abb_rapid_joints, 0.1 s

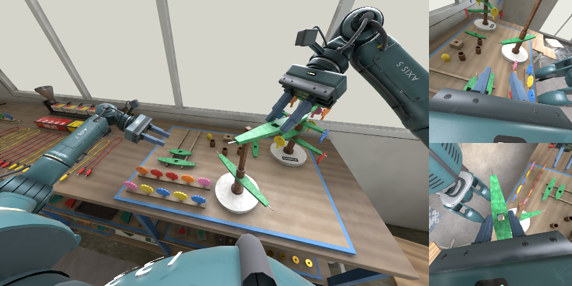R joints 86 28 -55 83 -56 107 -60, 415 -66 355, -43 51 -75, 76 65 0, 33. L joints 40 54 -24 75 -60 89 -76, 499 299 184, 9 -89 -45, -99 -10 0, 42. Torso joints 387. Base. Camera 112 17 525, 75 16 -64, 21 -98 0
T_ROB_R: MoveAbsJ [85.7,27.9,-55.0,83.3,-55.7,106.7,-59.7], vmax, fine, tool0;
T_ROB_R: g_MoveTo 33.1;
T_ROB_L: MoveAbsJ [39.5,54.2,-24.3,75.4,-59.7,88.7,-76.5], vmax, fine, tool0;
T_ROB_L: g_MoveTo 41.6;
Set_torso [387.2];
Set_base [0.0,0.0,0.0];

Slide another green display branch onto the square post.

T_ROB_R: MoveAbsJ [87.7,27.1,-58.8,82.1,-53.5,106.5,-63.7], vmax, fine, tool0;
T_ROB_R: g_MoveTo 0.0;
T_ROB_L: MoveAbsJ [39.6,54.3,-24.3,75.5,-59.7,88.7,-76.4], vmax, fine, tool0;
Set_base [0.0,0.1,0.0];
